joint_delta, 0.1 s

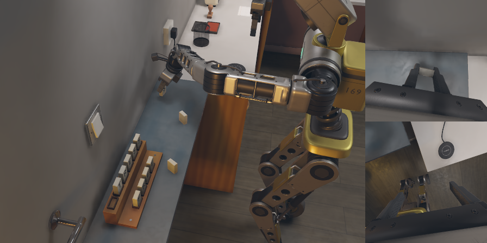R joints 122 61 -89 127 -59 104 -111, 300 -221 281, 0 0 -100, 0 -100 0, 110. L joints 89 3 -106 57 77 -60 55, 623 0 58, 43 -4 -90, -10 -100 0, 32. Torso joints 422. Camera 171 1117 983, 22 -70 -68, -95 -31 1

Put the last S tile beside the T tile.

R502499501498502502500500 L537624496645490491521491 T499
